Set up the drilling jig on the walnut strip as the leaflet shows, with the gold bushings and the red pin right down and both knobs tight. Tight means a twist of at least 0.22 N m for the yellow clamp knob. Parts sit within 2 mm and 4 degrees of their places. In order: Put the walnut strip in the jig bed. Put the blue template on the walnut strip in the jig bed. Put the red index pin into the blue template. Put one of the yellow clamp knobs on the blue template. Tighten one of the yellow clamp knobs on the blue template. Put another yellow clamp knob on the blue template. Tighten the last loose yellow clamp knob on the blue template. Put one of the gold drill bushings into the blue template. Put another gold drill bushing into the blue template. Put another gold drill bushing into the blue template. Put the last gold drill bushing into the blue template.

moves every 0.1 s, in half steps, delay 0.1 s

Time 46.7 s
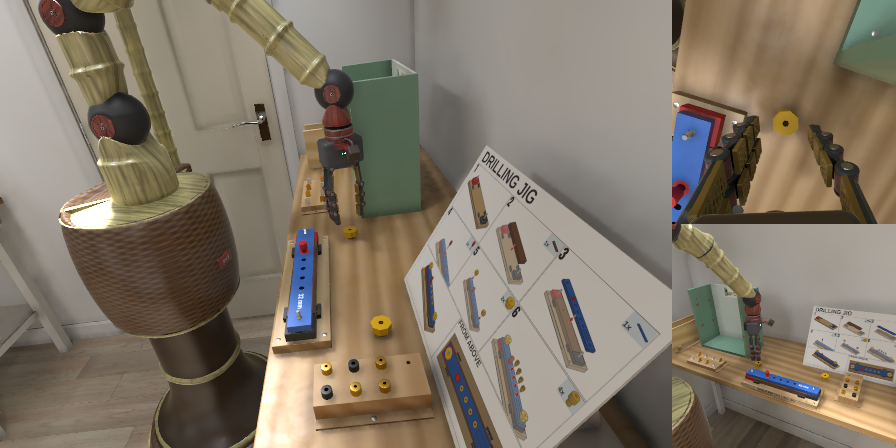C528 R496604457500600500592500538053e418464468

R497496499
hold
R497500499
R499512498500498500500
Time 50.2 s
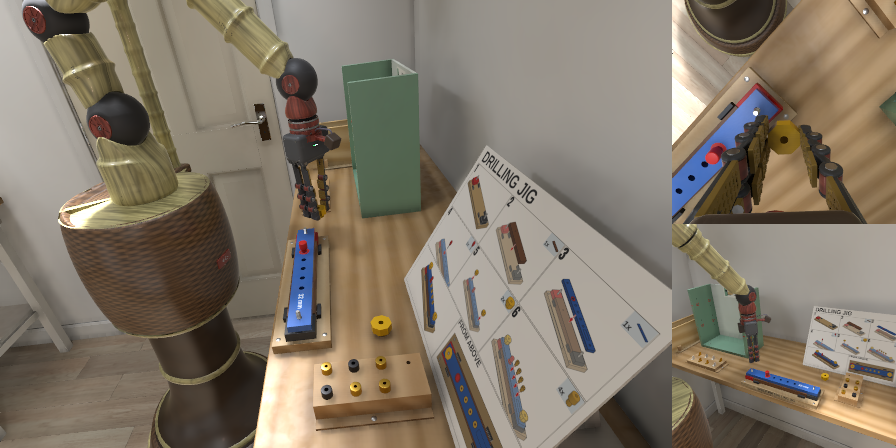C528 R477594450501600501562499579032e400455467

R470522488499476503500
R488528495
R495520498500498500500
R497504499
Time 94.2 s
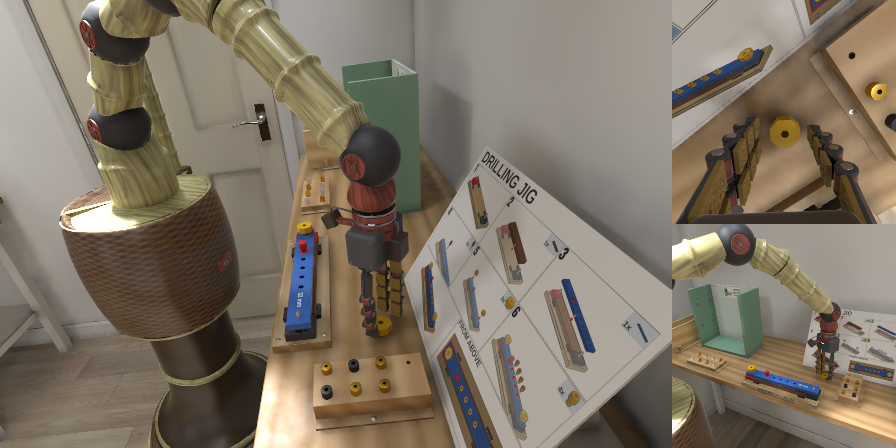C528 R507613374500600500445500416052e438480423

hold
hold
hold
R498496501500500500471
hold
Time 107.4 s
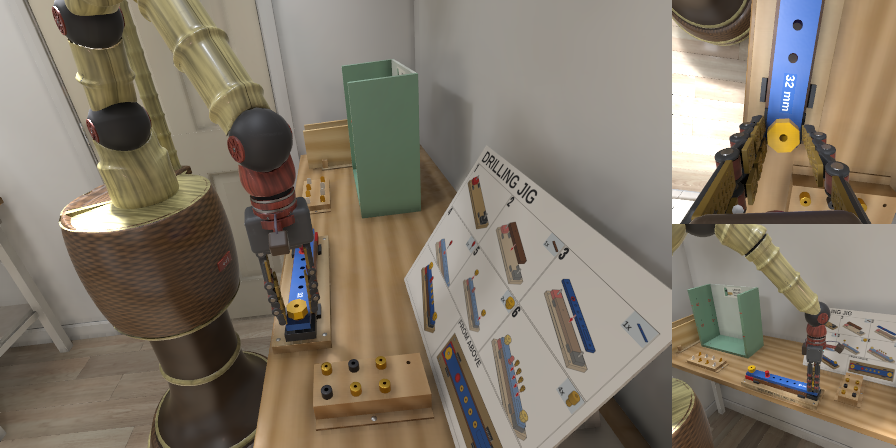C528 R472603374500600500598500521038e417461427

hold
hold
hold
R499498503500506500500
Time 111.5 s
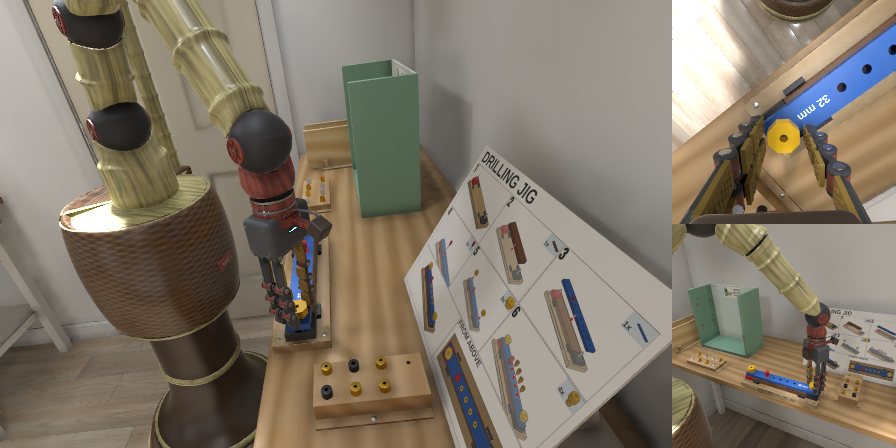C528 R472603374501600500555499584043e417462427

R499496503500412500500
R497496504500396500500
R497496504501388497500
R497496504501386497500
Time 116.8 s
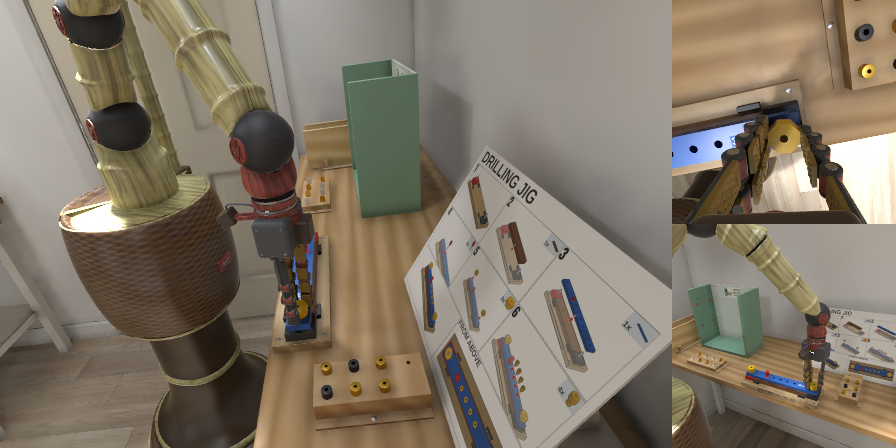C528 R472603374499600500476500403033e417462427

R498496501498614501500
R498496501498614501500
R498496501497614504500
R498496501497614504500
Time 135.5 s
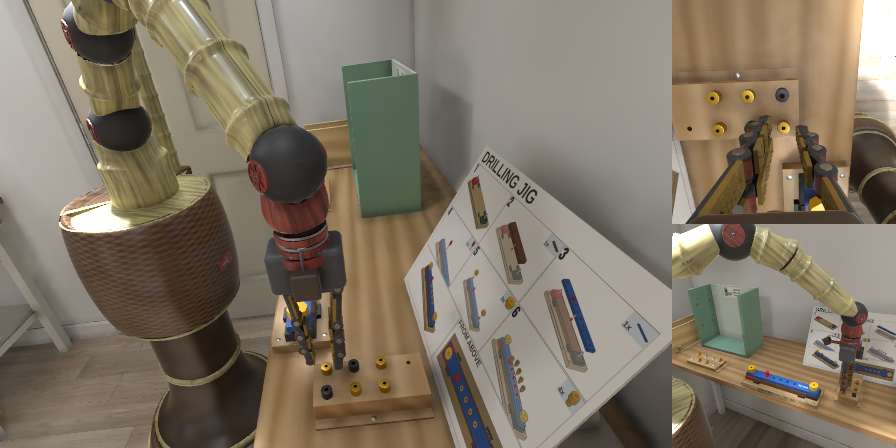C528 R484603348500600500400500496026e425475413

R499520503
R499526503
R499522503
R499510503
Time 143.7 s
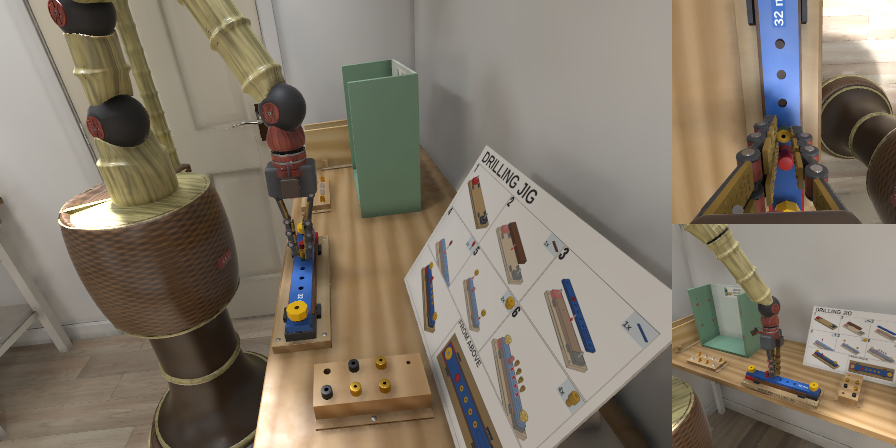C528 R471602419497600497400496497014e415451451

hold
hold
hold
R500496500
R501496502
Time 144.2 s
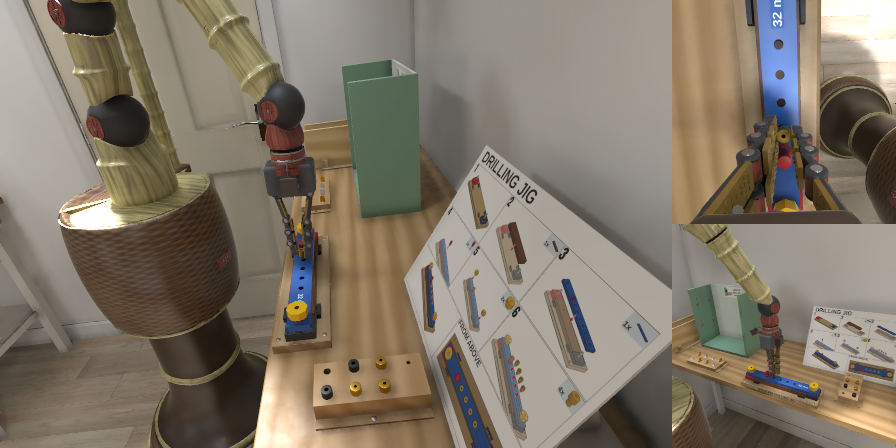C528 R471602419497600497400496497014e414451451

hold
R498500501
R497502499
R497504499
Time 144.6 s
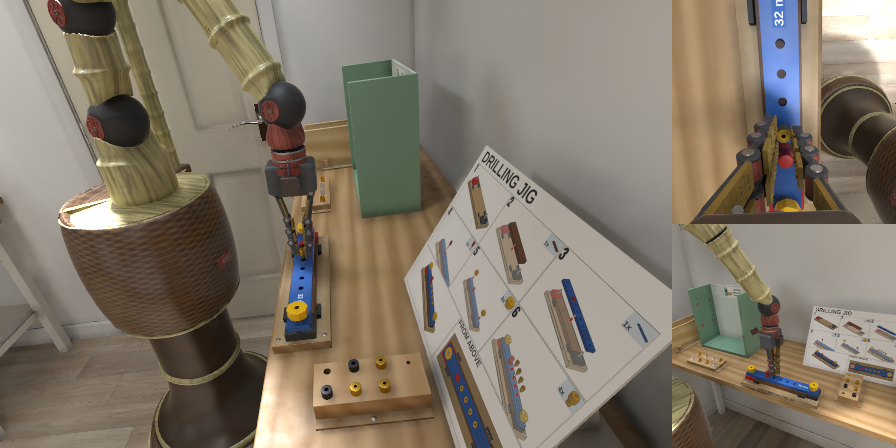C528 R471602419497600497400496497014e414451451

R498504501
R498504501
hold
hold
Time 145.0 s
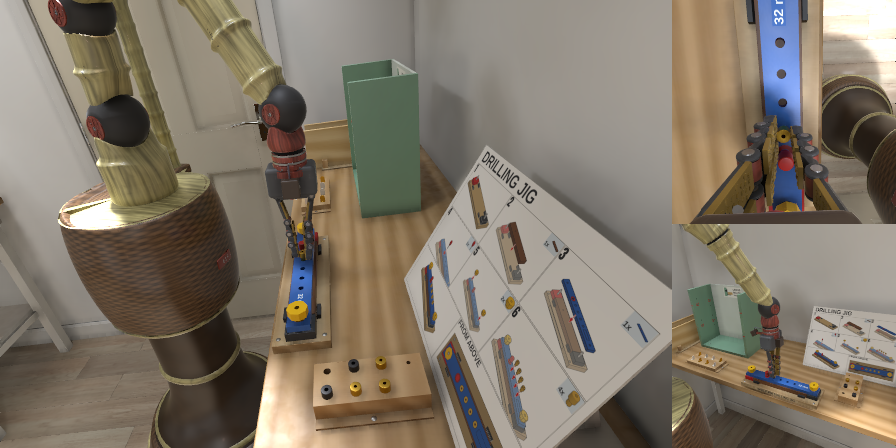C528 R471603419496600497400496497014e415452450

hold
R497504499
R497510499
R498510501
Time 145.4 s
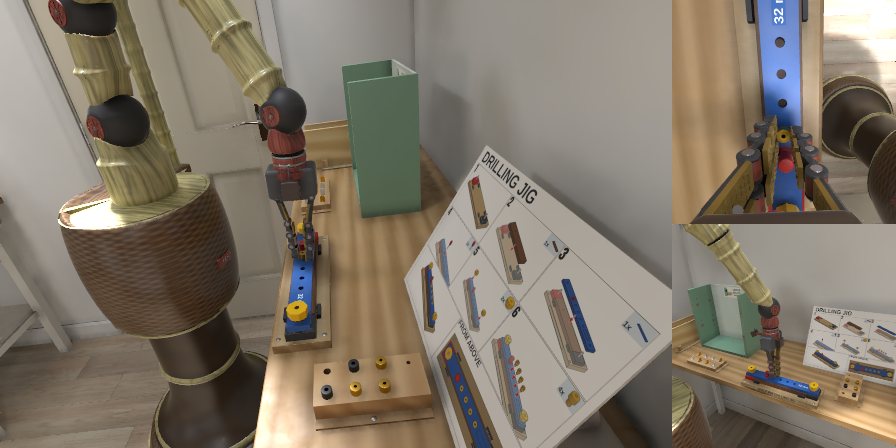C528 R471605419496600497400496497014e416452450

R498506501
hold
hold
R498502501500500500512
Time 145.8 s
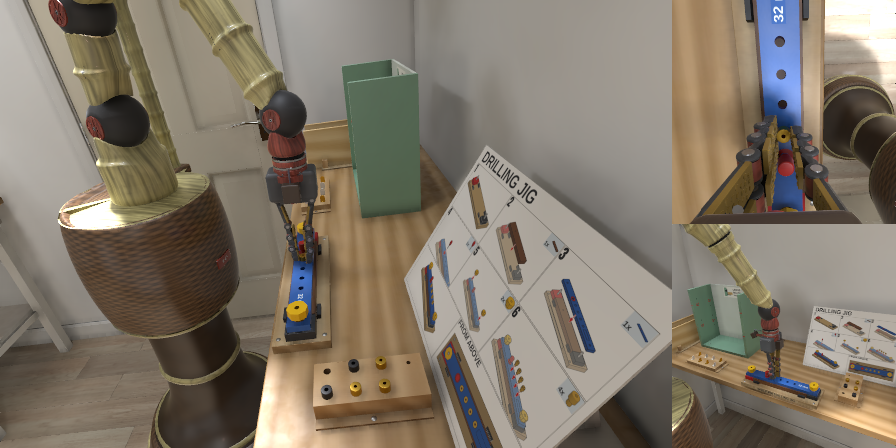C528 R471605419497600497400497497014e416453450

hold
hold
hold
hold
hold
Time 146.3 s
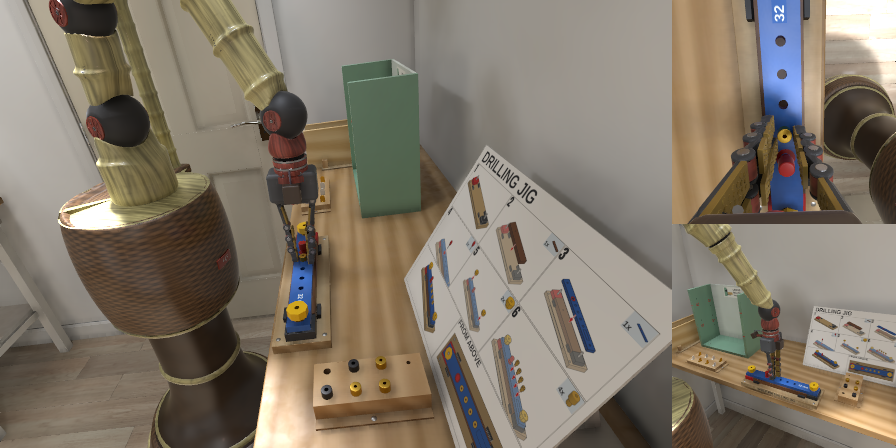C528 R471606419497600497400497497024e417453450

hold
hold
R498480501
R500462496
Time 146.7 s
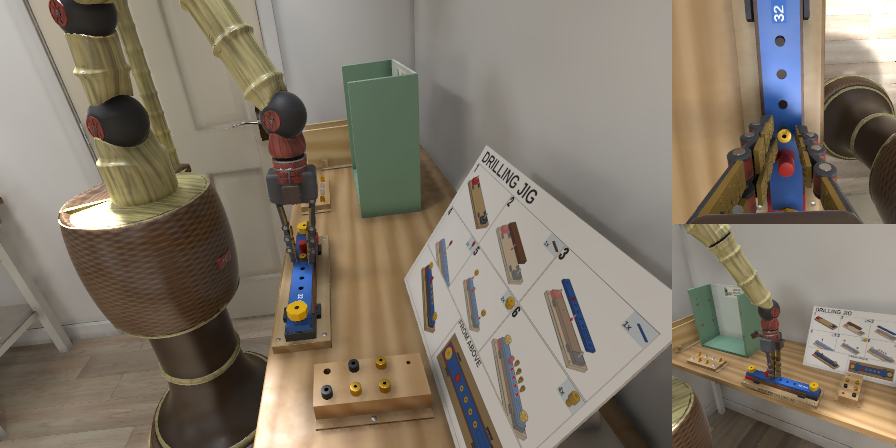C528 R471605419497600497400497497025e416452450

R512448474
R522450449
R538466419502500499500
R545490397
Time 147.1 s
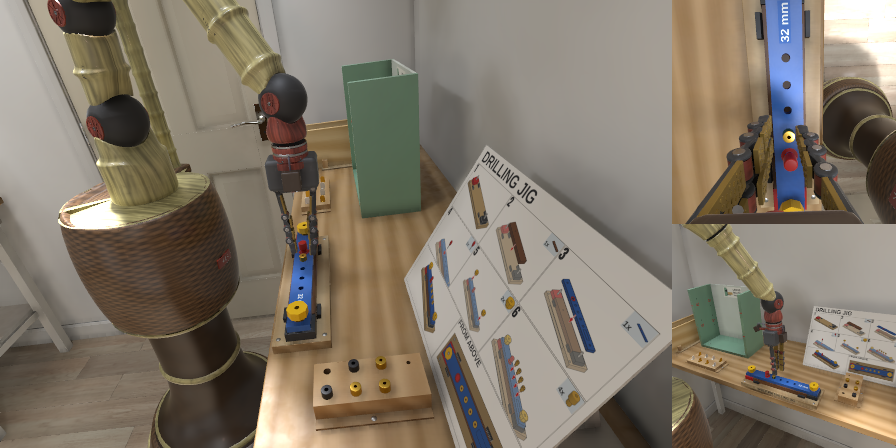C528 R474597414497600497400497497026e414450450

R550502388502500499500
R550502388501500497500
R548500389
R548498389
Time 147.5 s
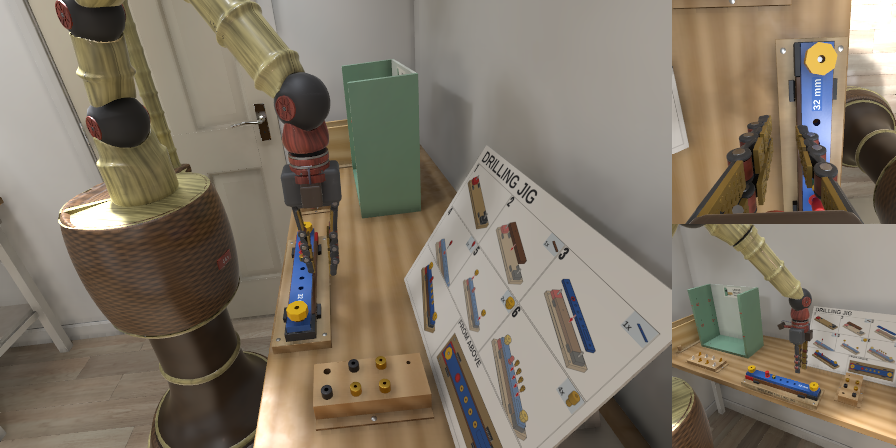C528 R484596391497600499400497497026e421457437

R549500391498500496500
R549500391500500496500
R548500394
R545502402
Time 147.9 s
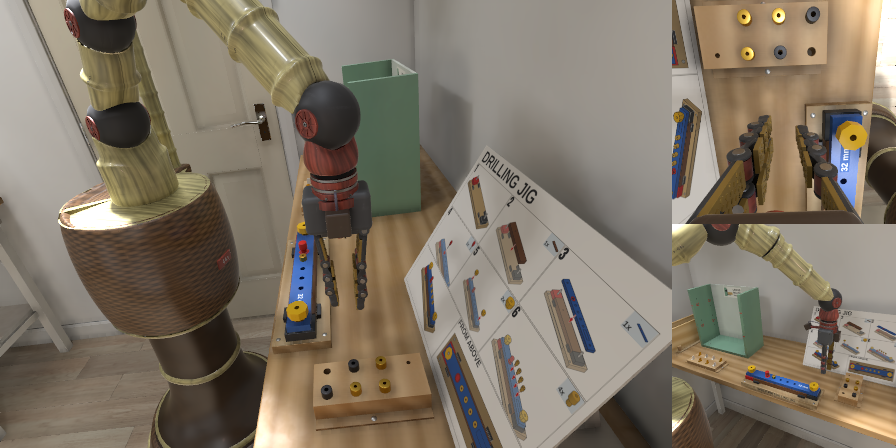C528 R495597368499600500400499497026e429468424

R536512424499500498500
R523520448
R513530473
R506534490
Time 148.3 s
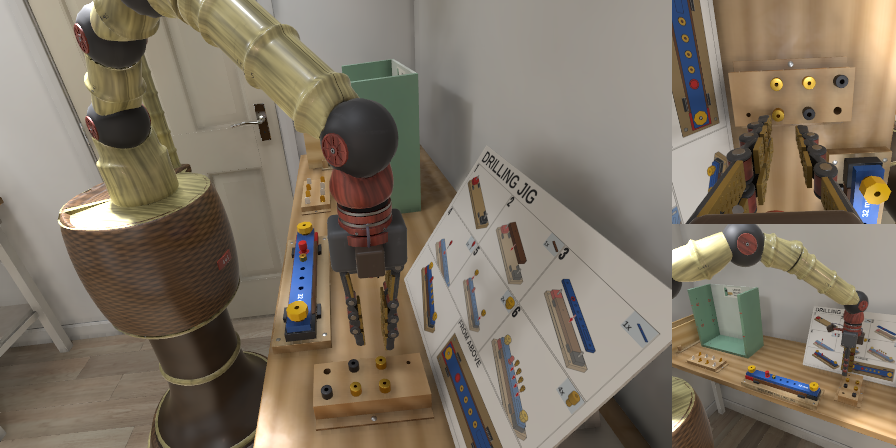C528 R503600350499600501400499497026e435480413

R502536499
R498534501
R499520503
hold
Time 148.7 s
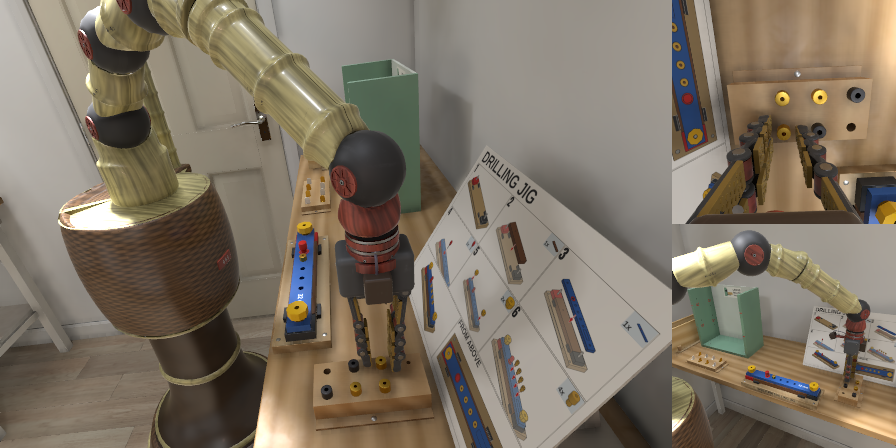C528 R504608349499600500400499497026e437486411

R499494503
hold
hold
hold
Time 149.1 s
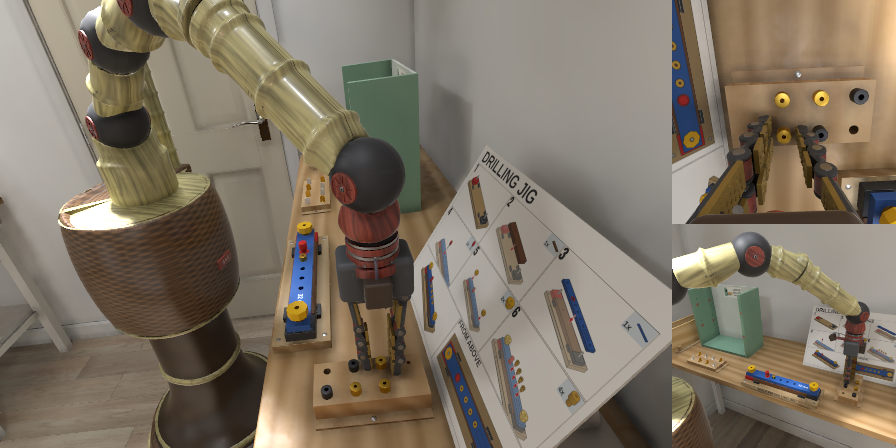C528 R504609349499600500400499497026e437486411

hold
R498494505
hold
hold
hold
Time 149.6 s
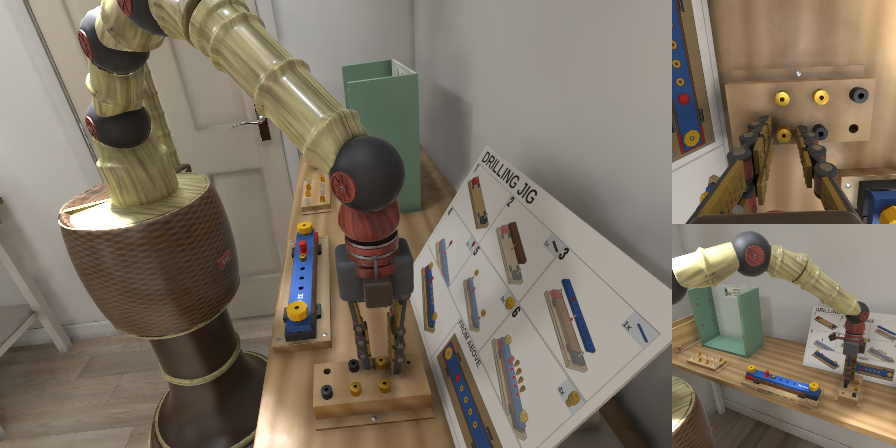C528 R504609349499600500400499497026e437486411

hold
R498496501499502498482
hold
R497496504500500500500
hold
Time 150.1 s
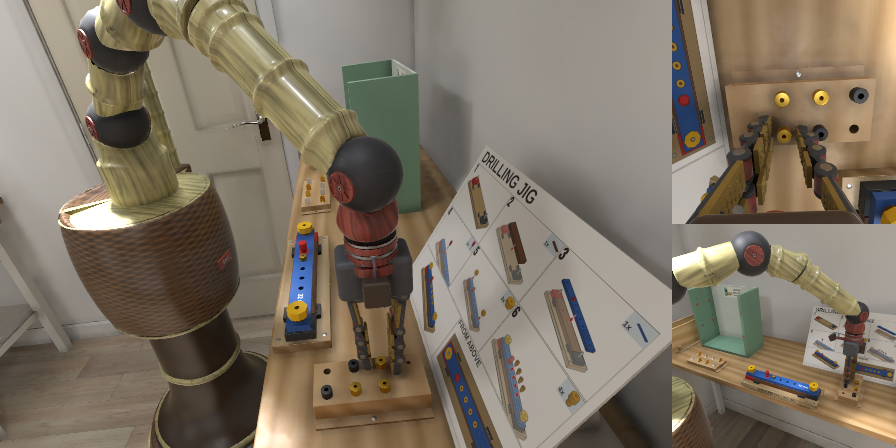C528 R504609349500600500400500498026e437486411

hold
hold
hold
hold
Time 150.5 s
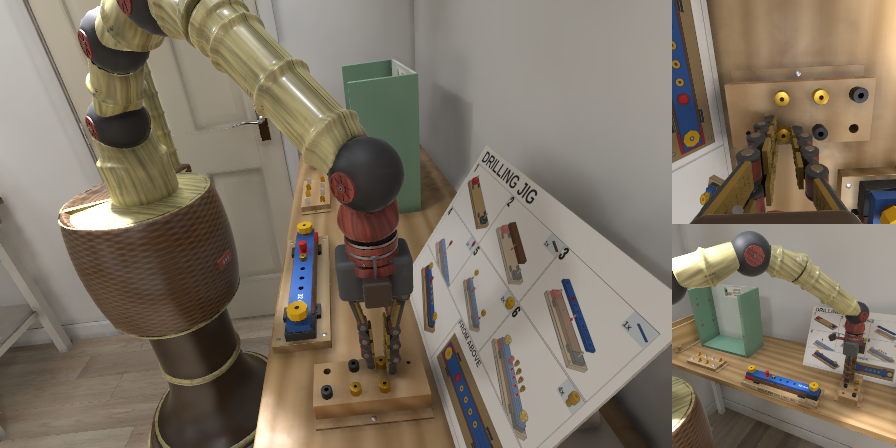C528 R504609349500600500400500497014e437486411

hold
hold
R499478503
R497460504
R492444515
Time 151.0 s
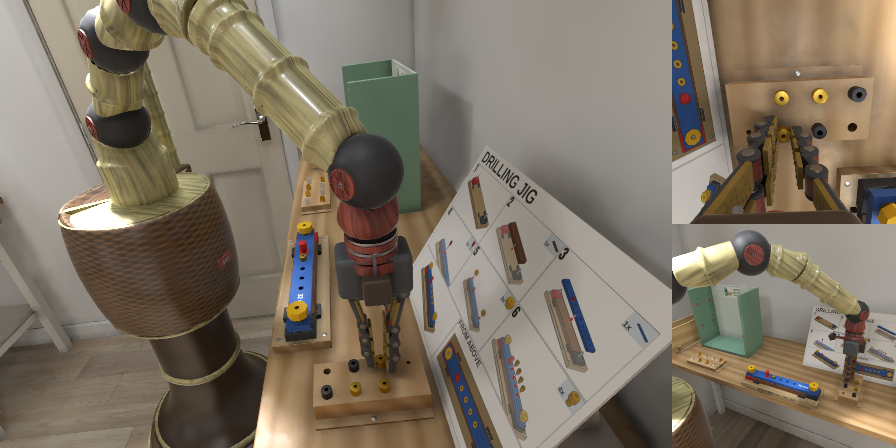C528 R504607349500600500400500497014e437485411

R484444530
R470454557
R457470584
R448482602
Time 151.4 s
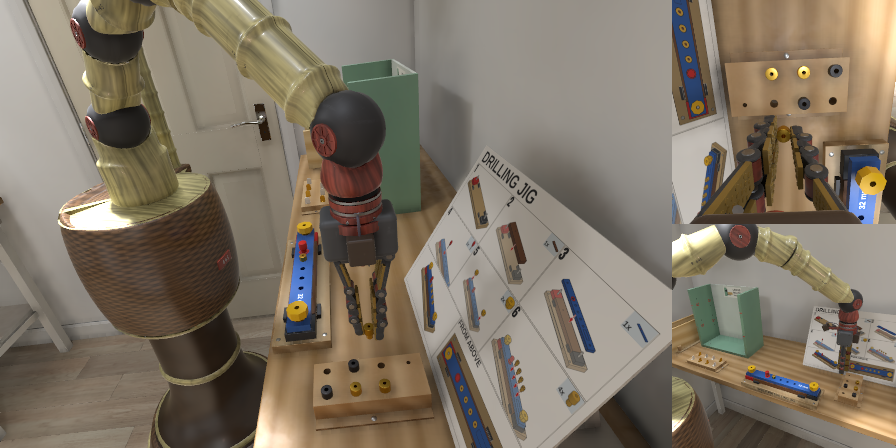C528 R500597357500600500400500497014e432475417

R444484608
R442486609
R442488609
R443486606
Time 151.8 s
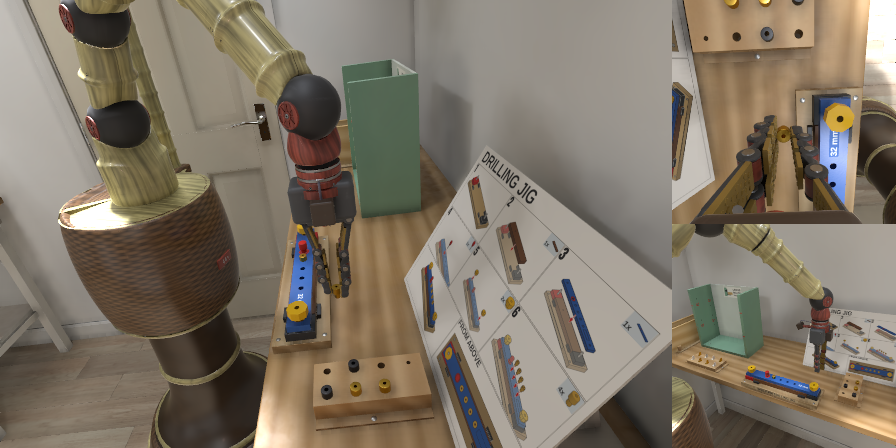C528 R488595379500600499400500497014e424462430

R444488608
R445486605
R449492599
R459510579
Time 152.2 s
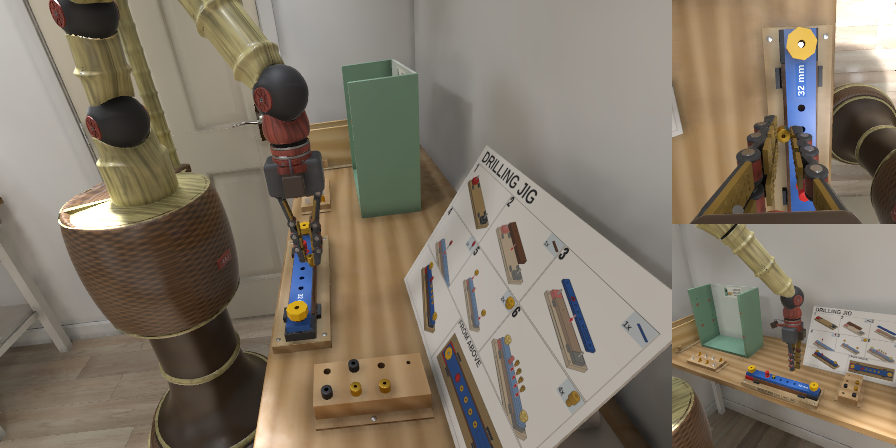C528 R476593401500600499400500497014e414452443

R472528552
R486540525
R495536507
R496522502
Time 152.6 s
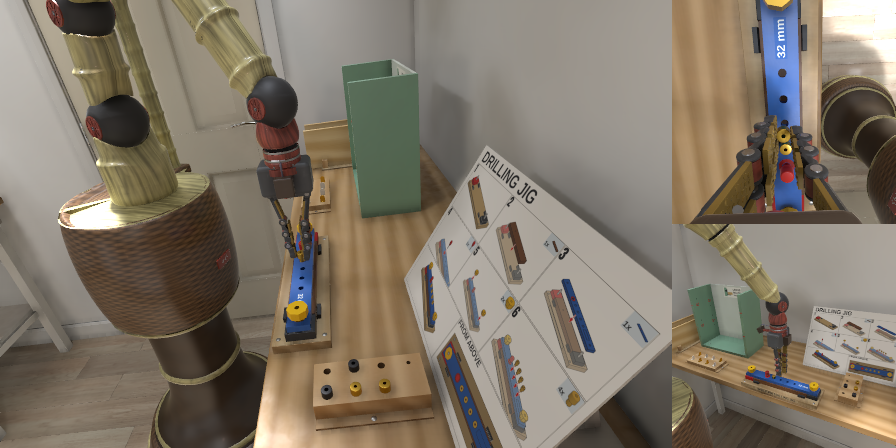C528 R471599411500600500400500497014e412450447

hold
hold
hold
R497498499
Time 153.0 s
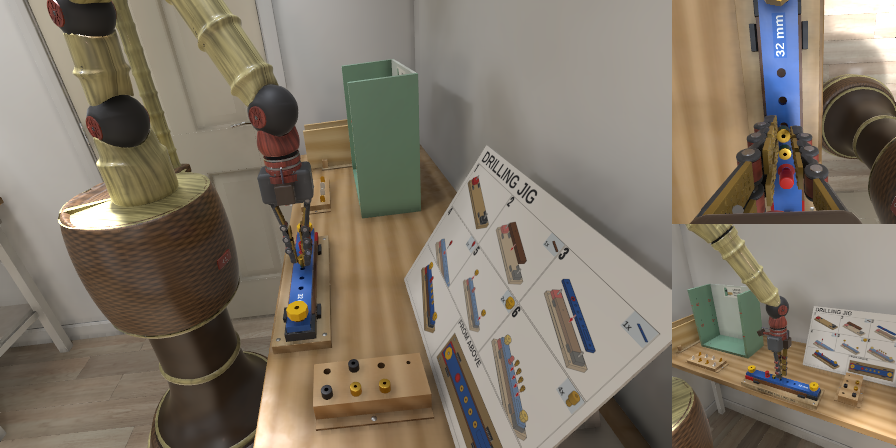C528 R471601411500600500400500497014e413452446

R497502499
R497504499
R498504501
R498504501
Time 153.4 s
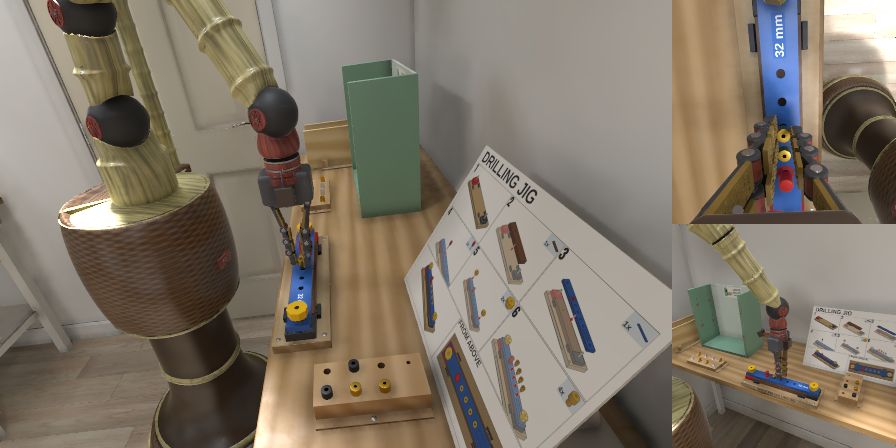C528 R471602411500600500400500497014e414452446

R498506501
hold
hold
hold
